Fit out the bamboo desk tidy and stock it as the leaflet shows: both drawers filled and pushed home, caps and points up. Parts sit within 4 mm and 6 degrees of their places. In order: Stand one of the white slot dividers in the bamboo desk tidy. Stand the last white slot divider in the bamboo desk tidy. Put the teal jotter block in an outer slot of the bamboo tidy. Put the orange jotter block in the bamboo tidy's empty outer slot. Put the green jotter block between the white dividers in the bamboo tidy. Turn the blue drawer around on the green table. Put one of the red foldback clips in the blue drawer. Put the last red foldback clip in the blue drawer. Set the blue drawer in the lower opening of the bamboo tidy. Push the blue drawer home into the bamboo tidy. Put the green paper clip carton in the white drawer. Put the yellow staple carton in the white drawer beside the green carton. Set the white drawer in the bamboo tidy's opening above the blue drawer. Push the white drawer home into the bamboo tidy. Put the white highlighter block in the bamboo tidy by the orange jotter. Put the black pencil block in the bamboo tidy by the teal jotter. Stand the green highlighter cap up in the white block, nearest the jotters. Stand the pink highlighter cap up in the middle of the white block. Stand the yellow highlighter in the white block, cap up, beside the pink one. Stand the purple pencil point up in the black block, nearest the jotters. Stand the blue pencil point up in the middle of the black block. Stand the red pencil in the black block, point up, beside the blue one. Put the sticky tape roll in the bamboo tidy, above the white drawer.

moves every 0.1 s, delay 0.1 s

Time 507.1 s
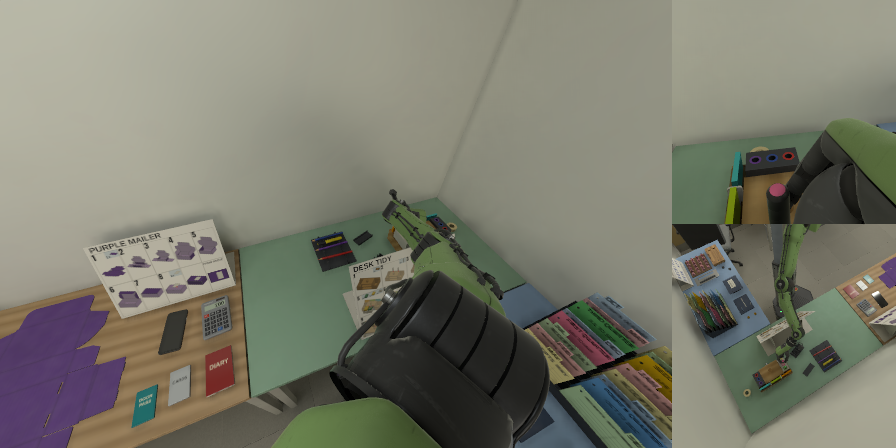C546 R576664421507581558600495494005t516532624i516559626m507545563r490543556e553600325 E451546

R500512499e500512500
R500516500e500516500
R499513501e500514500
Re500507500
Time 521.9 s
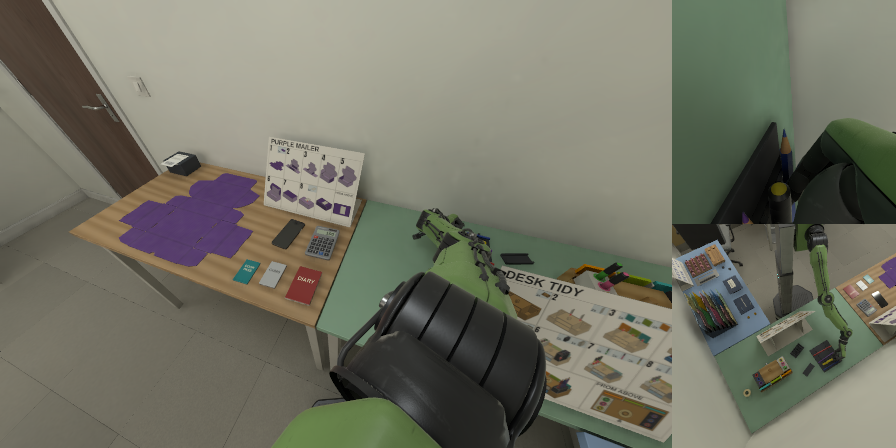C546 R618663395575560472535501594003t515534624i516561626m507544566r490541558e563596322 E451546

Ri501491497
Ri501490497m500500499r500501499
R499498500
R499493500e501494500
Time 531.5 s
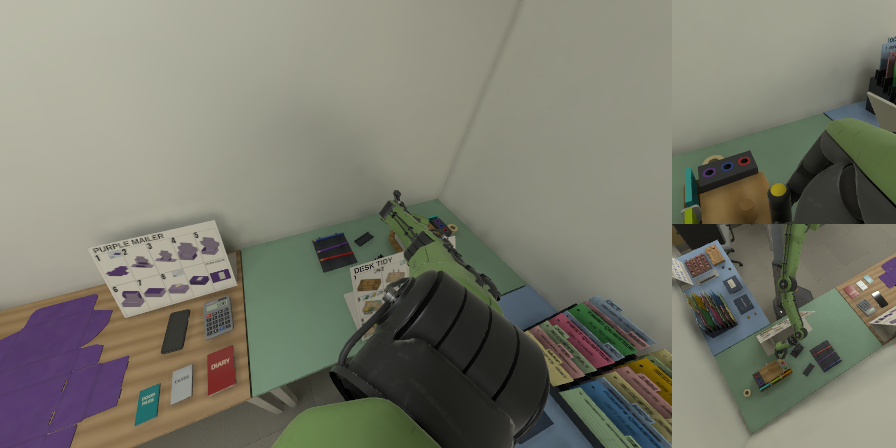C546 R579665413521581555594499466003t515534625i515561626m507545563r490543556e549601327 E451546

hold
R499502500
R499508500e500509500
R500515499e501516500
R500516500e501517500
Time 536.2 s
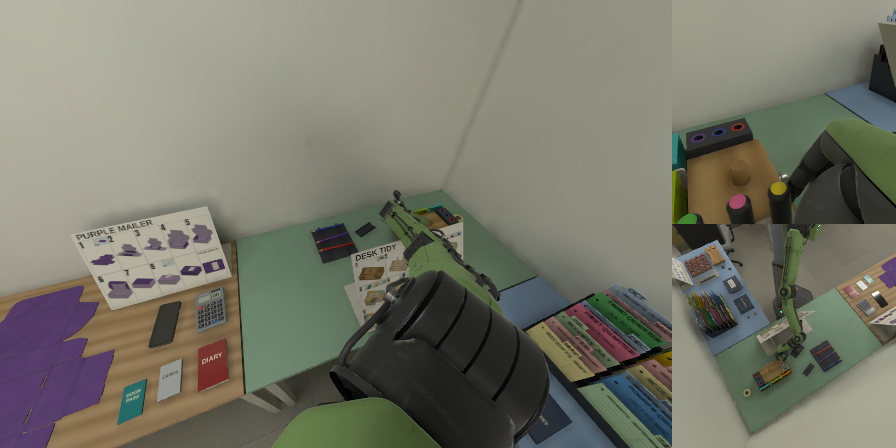C546 R579666413521581555594499466014t515527624i515567626m506544574r490540566e549601327 E451546

R500485500e500485500
R500478499e501480500
R500473499e502478500
R500473499e502477500
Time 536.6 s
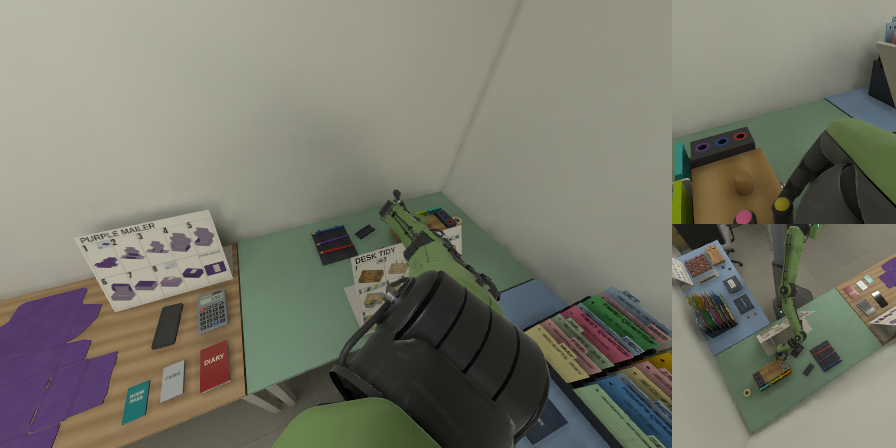C546 R579665413521581555594499466014t515527624i515567626m506544574r490540566e549599327 E451546

R500475499e501478500
R500476499500500501500e501478500
R500478499e500478500
R500479499e499479500
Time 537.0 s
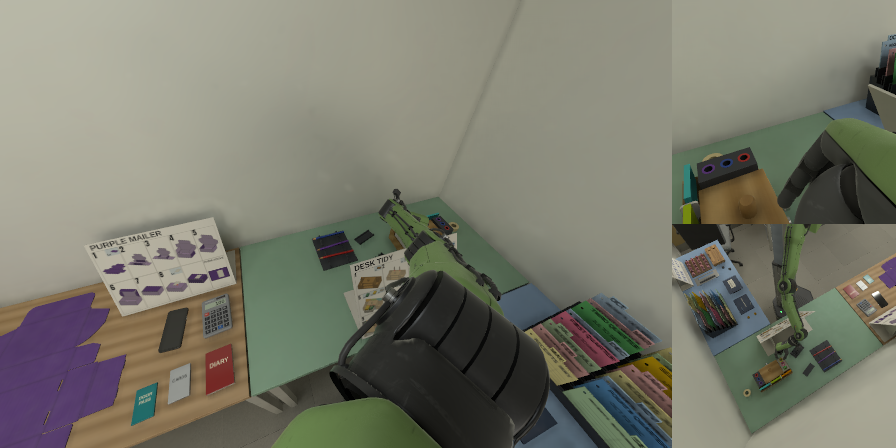C546 R579664413522580555594498466014t515527624i515567626m506544574r490540566e550599327 E451546

R500483499e498480500
R500490499e499487500
hold
hold
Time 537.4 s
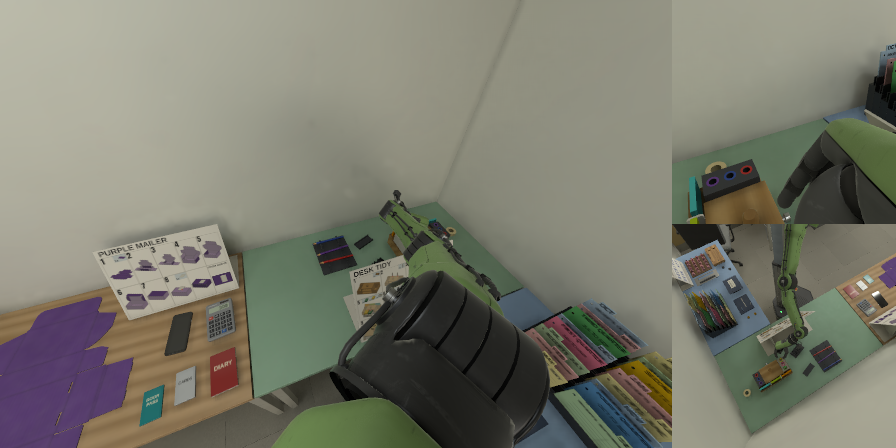C546 R579665413521581556594499466014t515527624i515567626m506544574r490540566e549601327 E451546

hold
hold
hold
Rt500499500i500502500
Rt499491502i499511502
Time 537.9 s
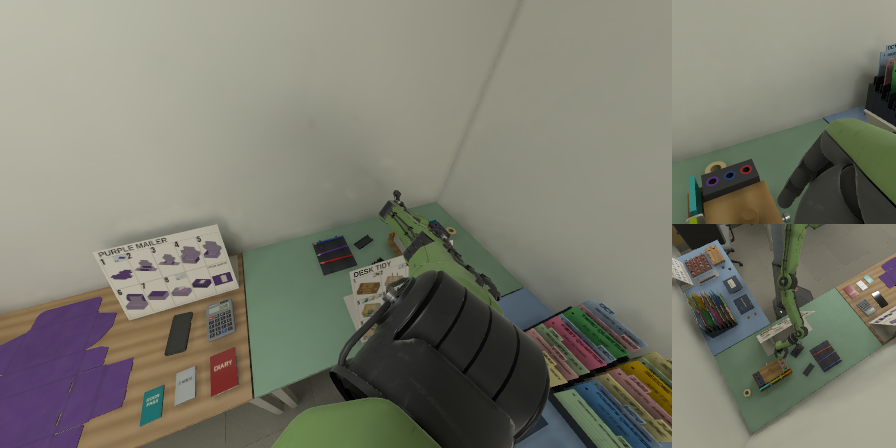C546 R579666413521581555594499466014t515527624i515567626m506544574r490540566e549601327 E451546

Rt499477502i499525501
Rt500469500i500533498
Rt501471497i501527496
Rt501481497
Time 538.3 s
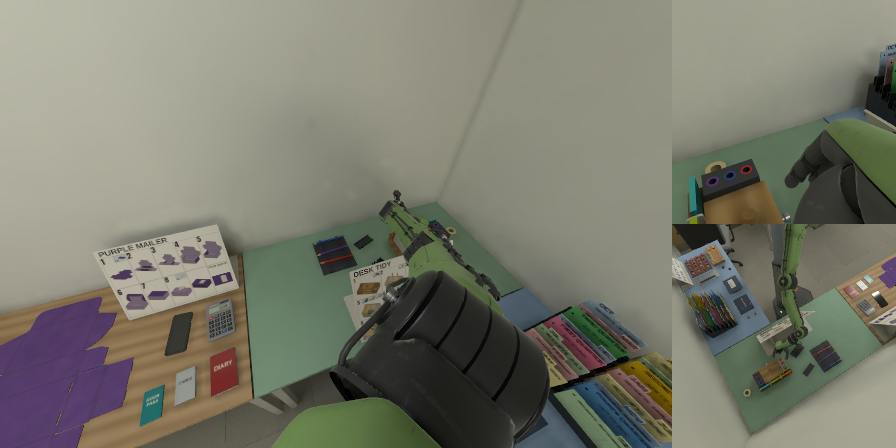C546 R579666413521581555594499466053t515502626i514596626m506544574r490540566e549601327 E451546

hold
hold
hold
R487497502499498500500t500506501i500494501
R473495503498495501500t500515502i500484501
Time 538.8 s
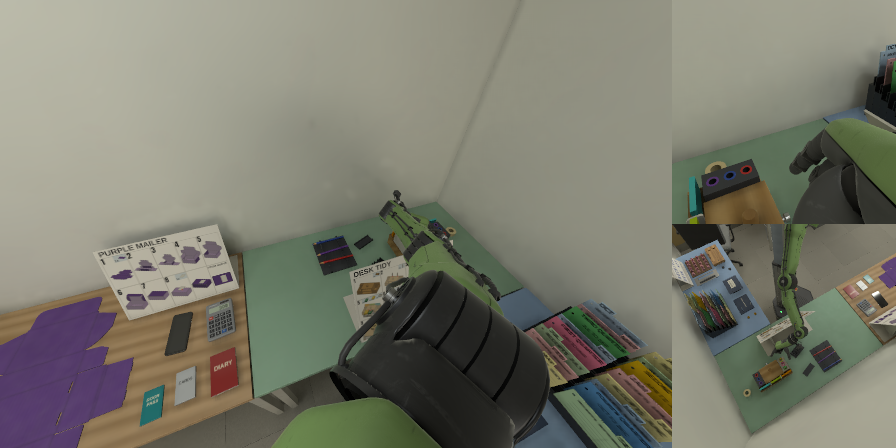C546 R579665413521581555594499466071t515488623i515605624m506544574r490540566e549601327 E451546

R460492503497492501500t500515499i500484497
R451488501497490501500t500512496i500487492
R447485499496490501500t500510489i501487483
R447484496496489501500t500511484i501489486
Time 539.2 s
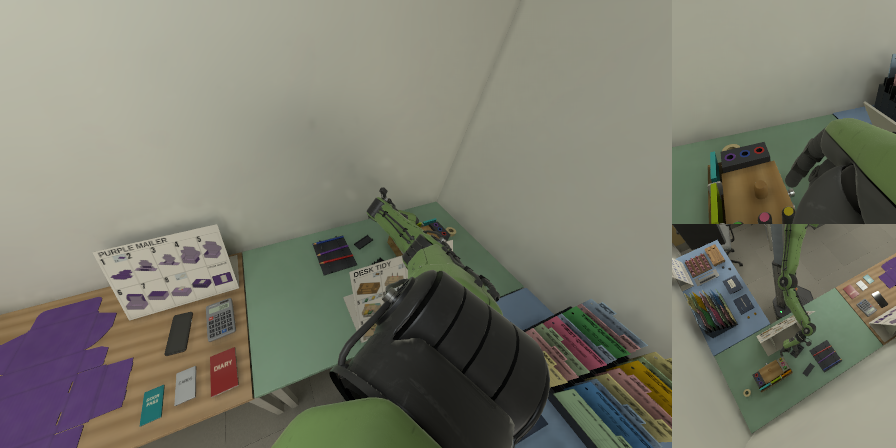C546 R563662414514583554597499477046t515504623i515587621m506544574r490540566e549603325 E451546

R448482493496489501500t500510486i501490491
R450481489496489501500t501512492i501490498
R451480485497489501500t501511497i501489500
R454480483497489501500t502512499i501495500
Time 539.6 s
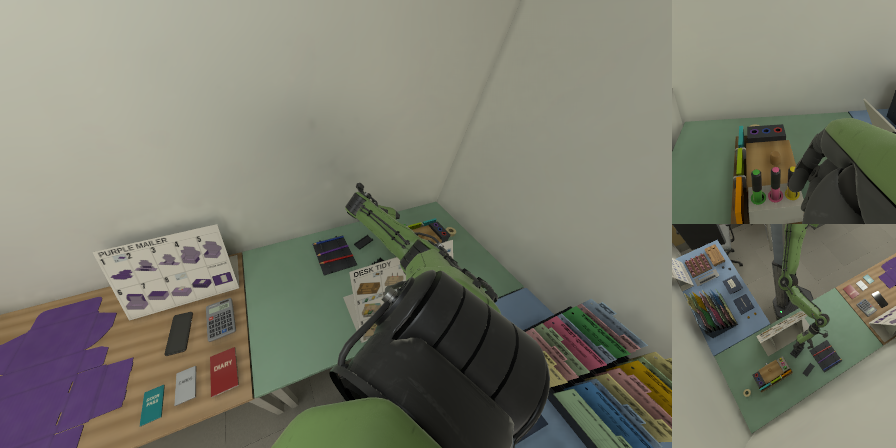C546 R540654411503586550600500493026t516517607i517573608m506544574r490540566e547605324 E451546

R465483485497491501500t501507500i500498500
R478489490498495501500t500499499i501496498m500500499r500500499
R489495495499497501500t499494500i500497500m500499500r500500501
Rt500500499i500498500r500500501
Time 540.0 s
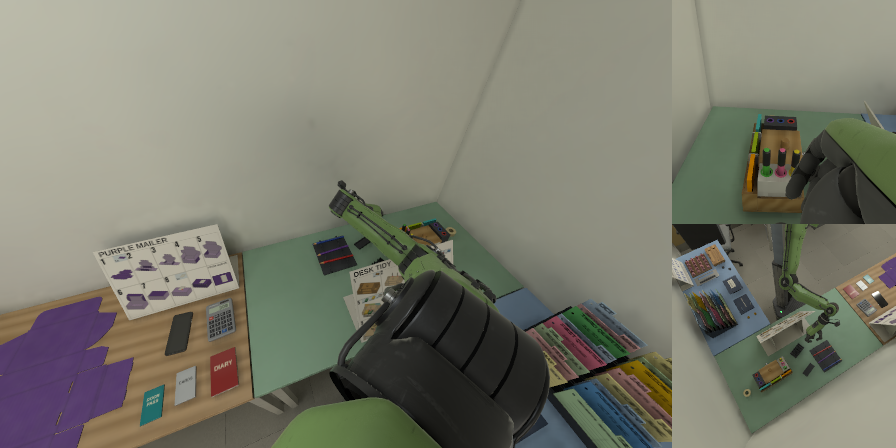C546 R525647404496588547600501506012t517528607i517566608m506544574r490540566e546607322 E451546

Rt501503500r500500501
Rt501504500
R499500500i500498499m500501500r500500499
Rt500507498i501492497m500500498r500500497
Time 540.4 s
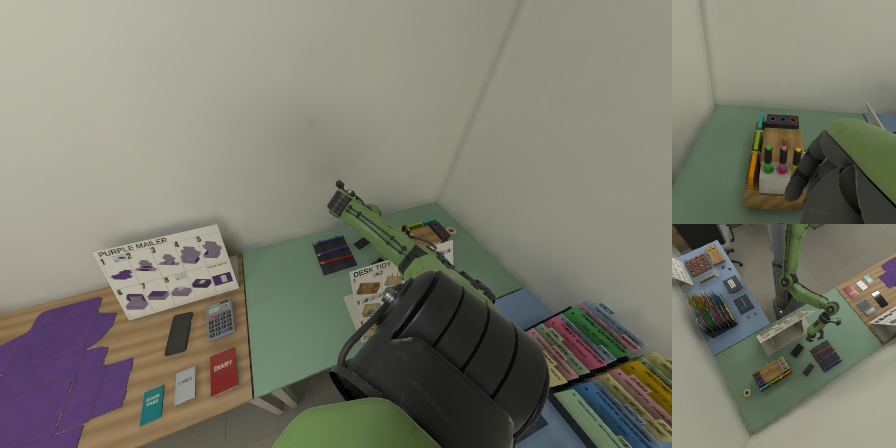C546 R523647404495588547600502507011t518527606i518564608m506543574r490540567e546608322 E451546

Rt500502499i501498499m500501500r500500499
R499500500t500501500i500502501r500500501
Ri499505502
Rt500499501r500500501
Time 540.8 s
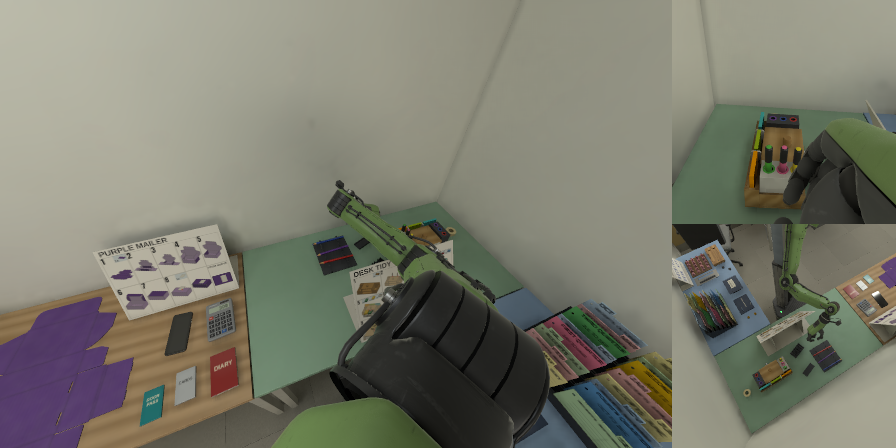C546 R523647404495588547600502507007t518531605i518561606m507544574r490540565e546608322 E451546

hold
hold
B500500498
B500500492
B500500484
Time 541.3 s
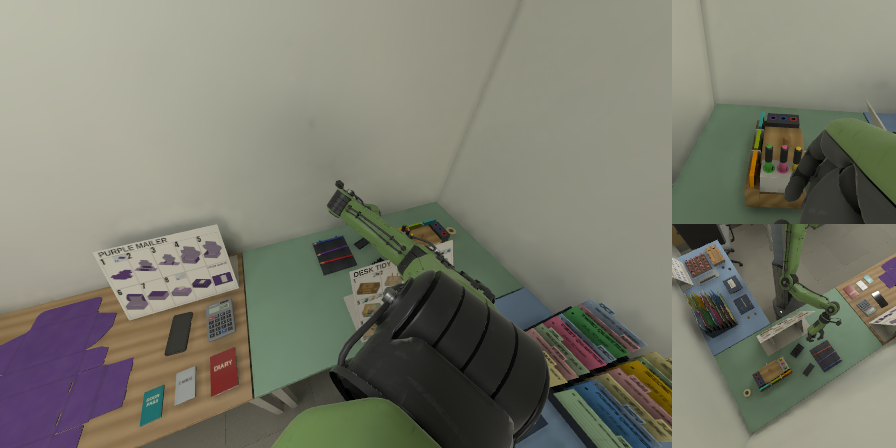C546 R523647404495588547600502507009t518530606i518564608m507544574r490540566e546608322 E451546

B500500476
B500500469
R501500500 B500500462
B500500455
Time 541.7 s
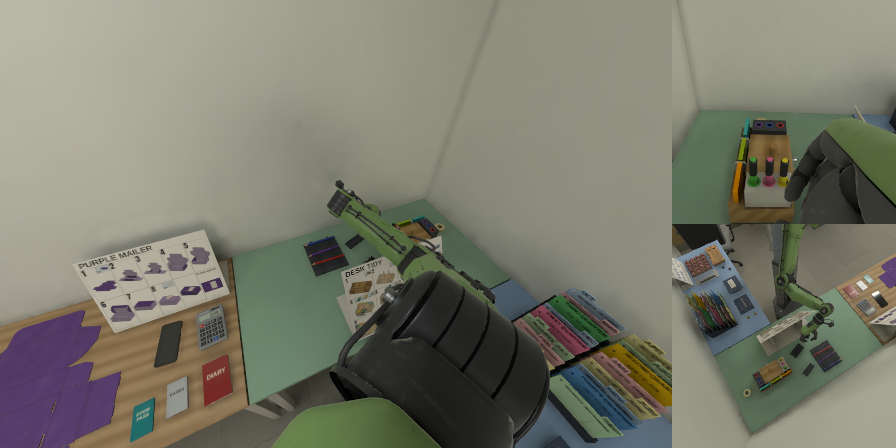C546 R523647404495588547600502507009t518530606i518564608m507544574r490540566e546608322 E451546

B500500449
B500500442
R501499499 B500500437
B500500432
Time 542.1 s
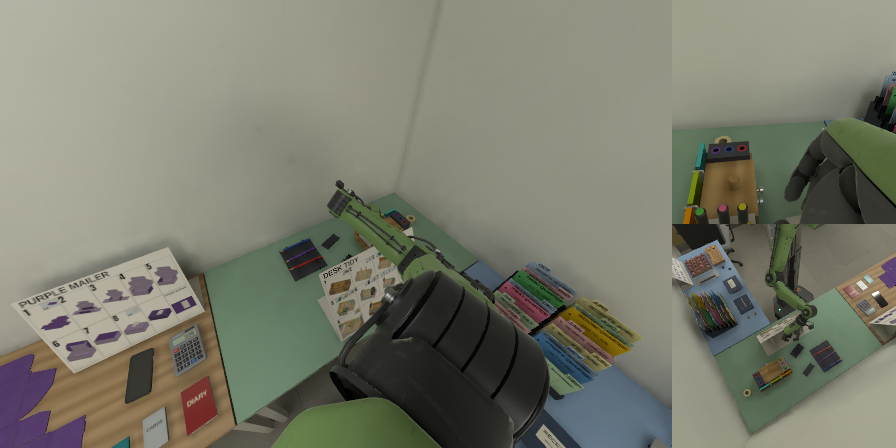C546 R523647404495588547600502507009t518530606i518564608m507544574r490540566e546608322 E451546

B500500428
B500500424
R500500500 B500500421
R501500500500501500500 B500500419
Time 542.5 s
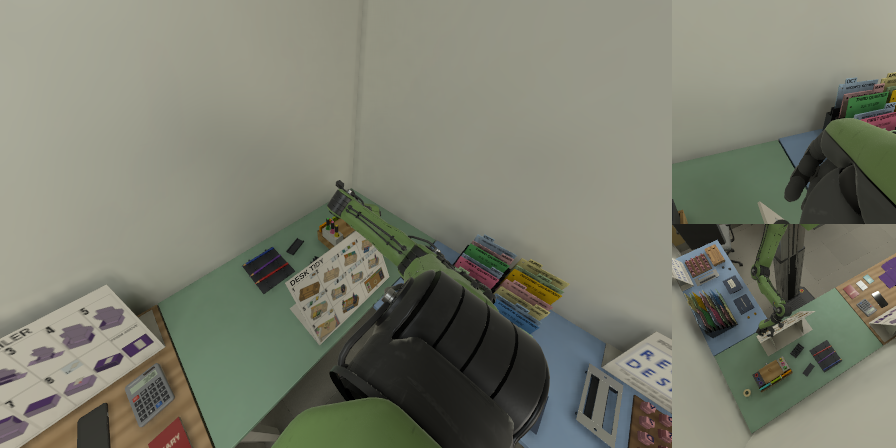C546 R523647404495588547600502507009t518530606i518564608m507544574r490540566e546608322 E451546

B500500418
B500500418
B500500418
B500500418
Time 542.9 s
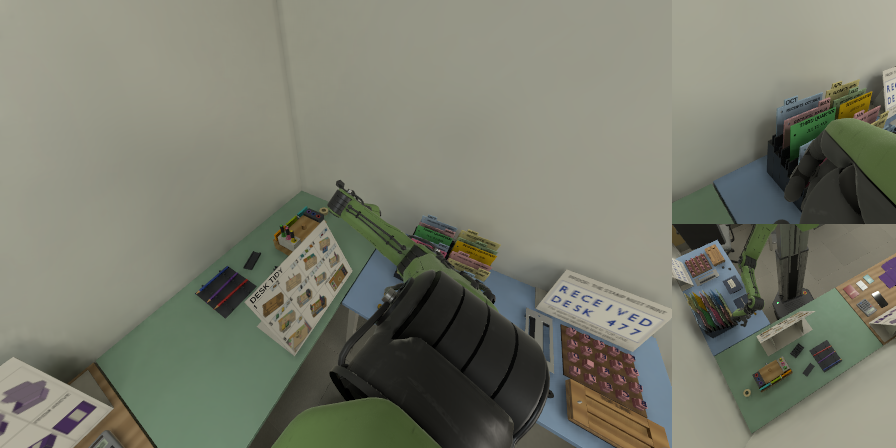C546 R524647404496588547600502506009t518530606i518564608m507544574r490540566e546608322 E451546

B500500420
B500500423
B500500427
B500500431
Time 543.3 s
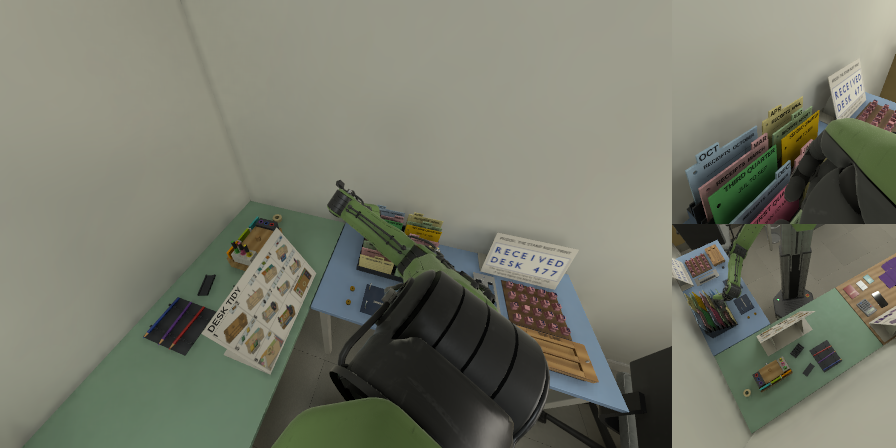C546 R524647404496588547600502506009t518530606i518564608m507544574r490540566e546608322 E451546

R499499499 B500500435
B500500440
B500500447
B500500453
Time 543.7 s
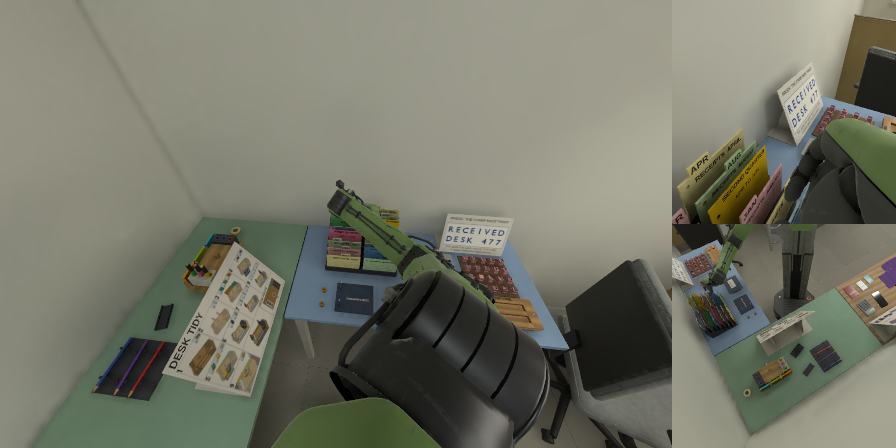C546 R523647404496588547600502506009t518530606i518564608m507544574r490540566e546608322 E451546

B500500459
R499500500500499500500 B500500467
B500500475
B500500482
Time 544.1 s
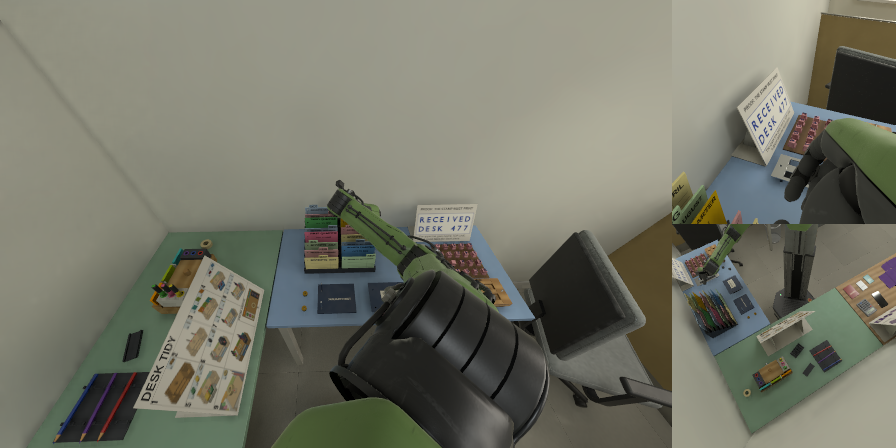C546 R523647404495588547600502507009t518530606i518564608m507544574r490540566e546608322 E451546

R499499499 B500500489
B502500496
B511500500
B524500501
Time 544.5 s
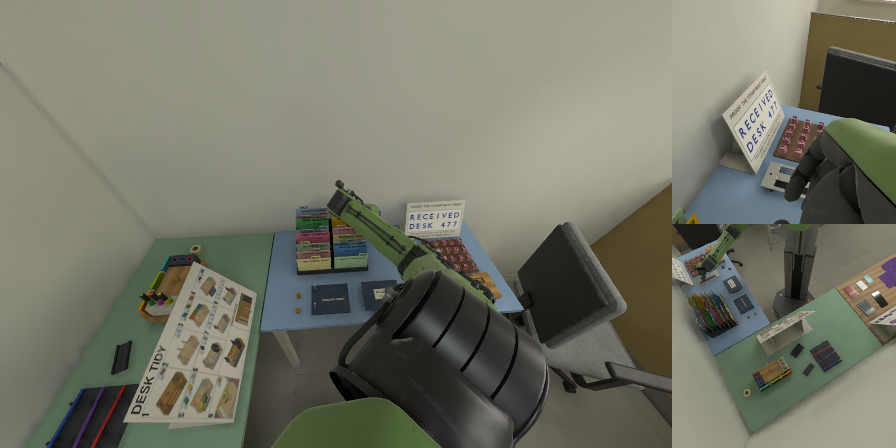C546 R523647404495588547600502507009t518530606i518564608m507544574r490540566e546608322 E451546

B538500501
R495502504 B549500501
B556500501
B559500501
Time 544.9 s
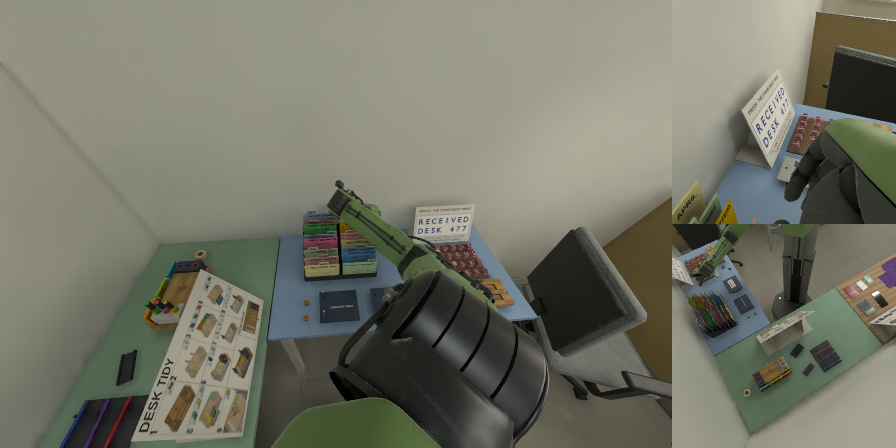C546 R523647404495588547600502507009t518530606i518564608m507544574r490540566e545608323 E451546

B558500501
B554500500
B546500500
B536500500
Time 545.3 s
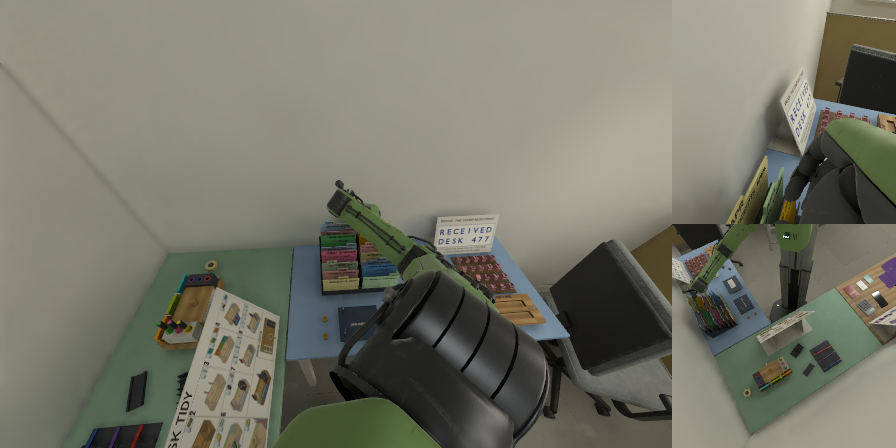C546 R523647404495588546600502507009t518530606i518564608m507544574r490540566e546608322 E451546

B523500500
hold
B500500503
B499500509
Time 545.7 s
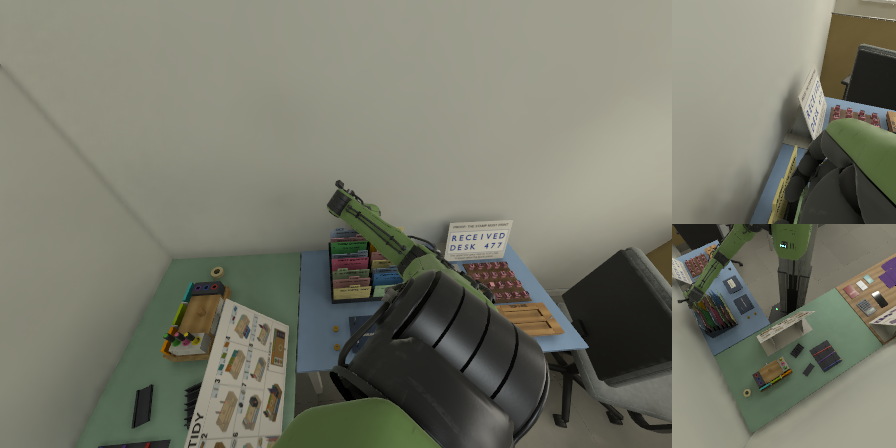C546 R524647403496589546600502507009t518530606i518564608m507544574r490540566e547608321 E451546

B500500515
B500500520
B500500526
R499500500 B500500532
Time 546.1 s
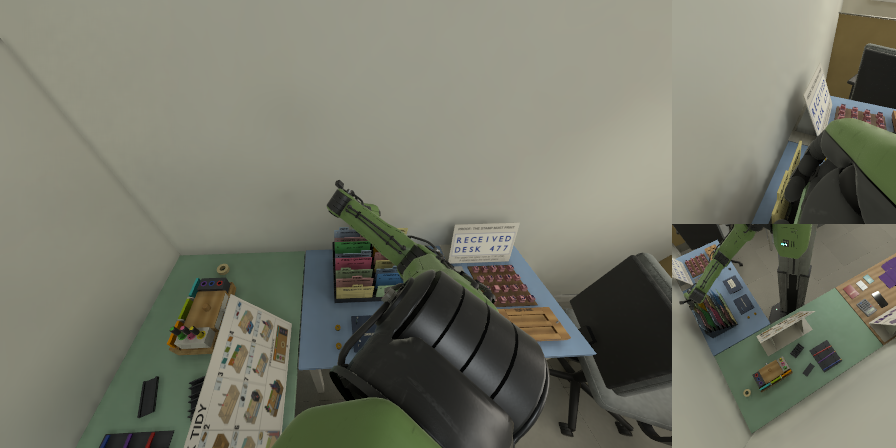C546 R523646404495588547600502507009t518530606i518564608m507544574r490540566e544608323 E451546

B500500537
R500499498 B500500541
B500500546
B500500551
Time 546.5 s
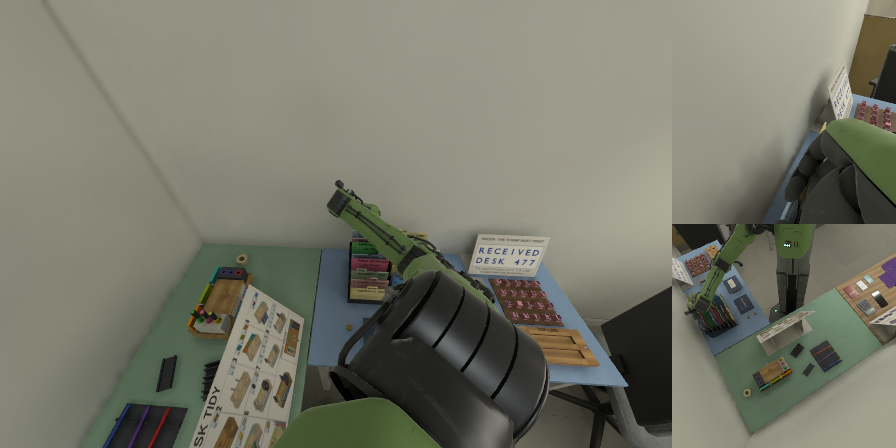C546 R523647404495588547600502507009t518530606i518564608m507544574r490540566e545608322 E451546

B500500556
R499500500 B500500559
R499499499 B500500563
B500500567
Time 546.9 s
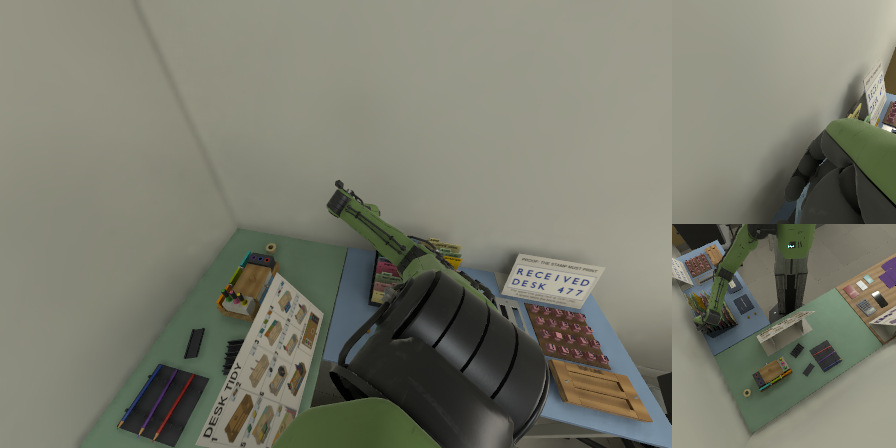C546 R523647404495588546600502507009t518530606i518564608m507544574r490540566e546608322 E451546

B500500570
B500500573
B500500576
B500500579
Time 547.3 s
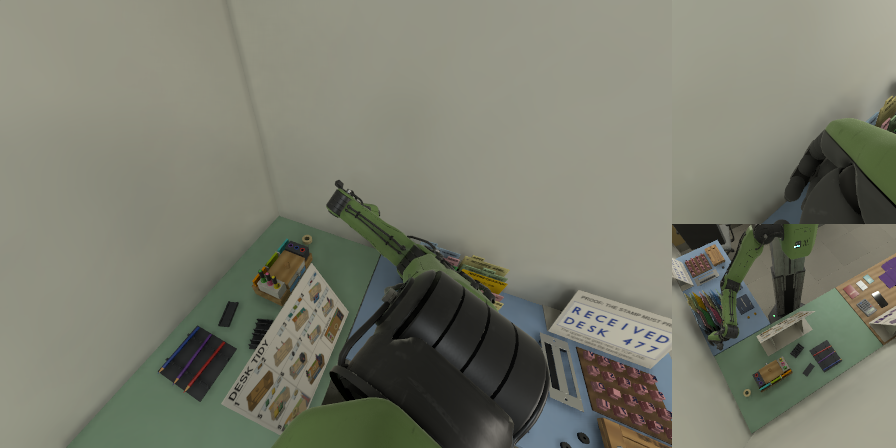C546 R523647404495588546600502507009t518530606i518564608m507544574r490540566e545608322 E451546

B500500581
B500500582
R499500500 B500500583
B500500584
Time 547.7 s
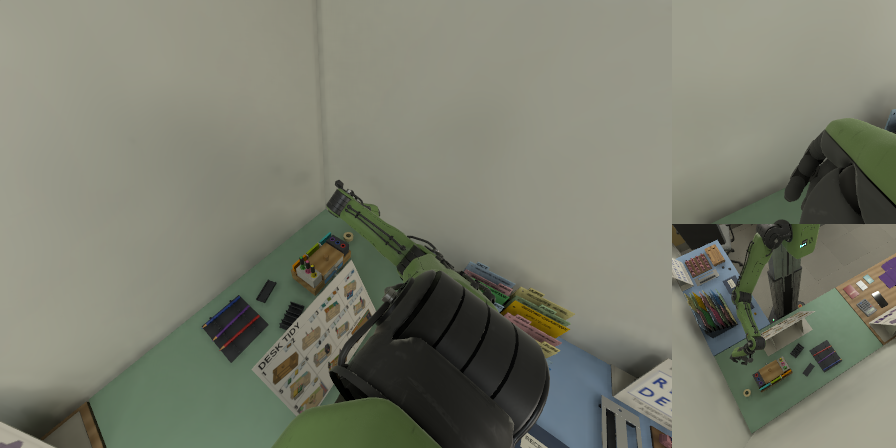C546 R523647404495588546600502507009t518530606i518564608m507544574r490540566e542608323 E451546

B500500586
B500500586
B500500585
B500500584
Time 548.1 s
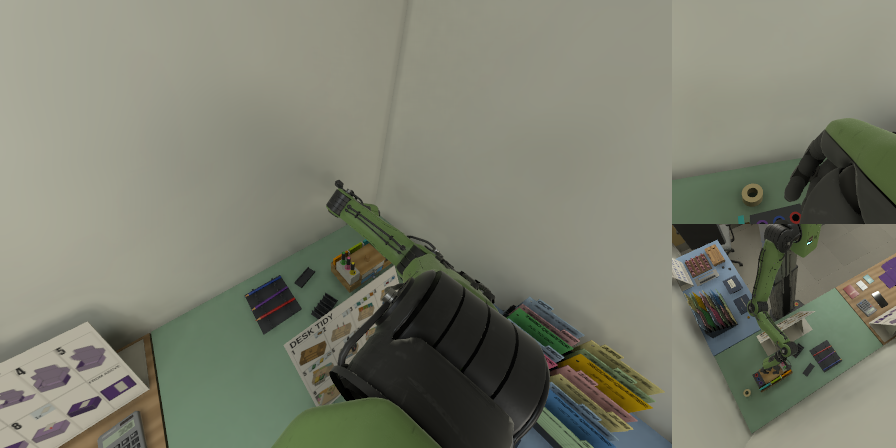C546 R522647404495588546600502507009t518530606i518564608m507544574r490540566e545608322 E451546

B500500583
B500500582
B500500580
B500500578
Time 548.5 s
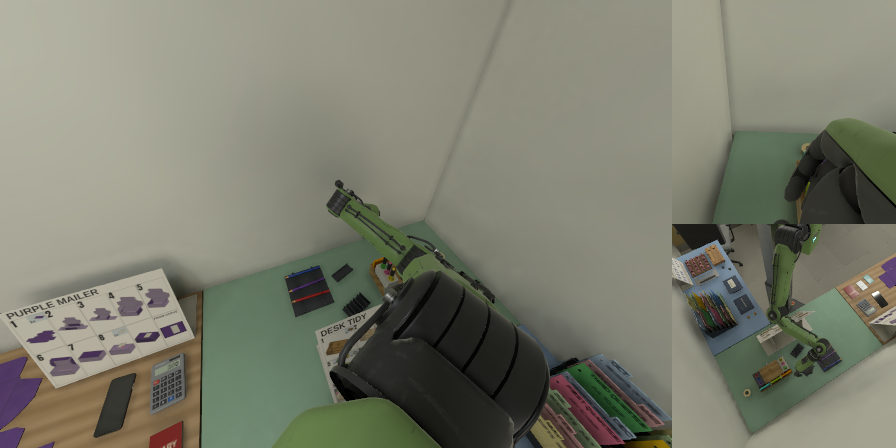C546 R523647404495588546600502507009t518530606i518564608m507544574r490540566e545608322 E451546

B500500575
B500500572
B500500568
B500500565
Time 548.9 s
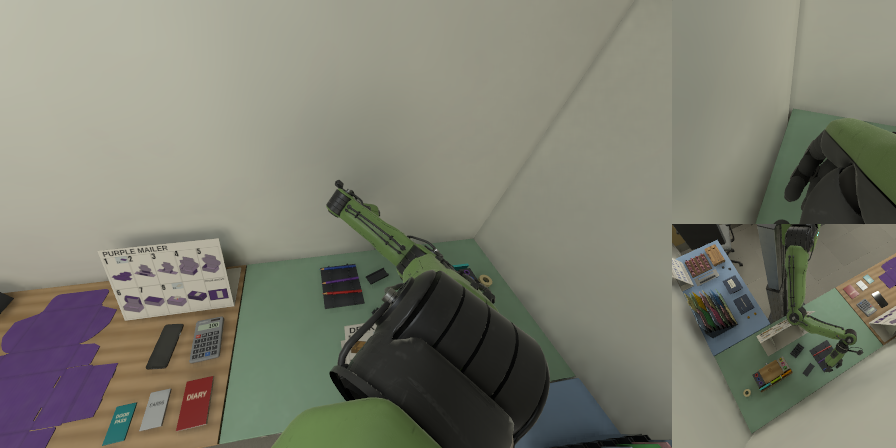C546 R523647404495588546600502507009t518530606i518564608m507544574r490540566e543608323 E451546

B500500562
B500500558
B500500553
R500500500 B500500548
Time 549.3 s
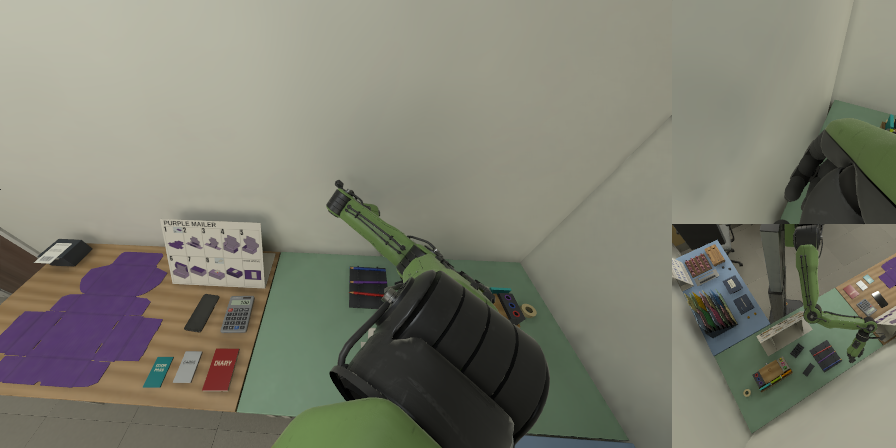C546 R523647404495588546600502507009t518530606i518564608m507544574r490540566e546608322 E451546

B500500543
B500500538
B500500533
B500500528
